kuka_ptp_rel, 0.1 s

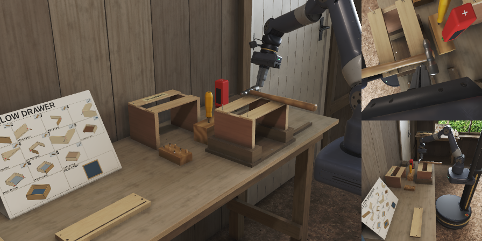R joints 21 38 74 23 77 -116, 532 -86 212, 1 40 -92, 100 -3 0, 2. Torso joints 513. Base. Camera -401 1343 714, 65 -67 -36, -73 -68 -3

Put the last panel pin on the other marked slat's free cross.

GRIP(0.0)
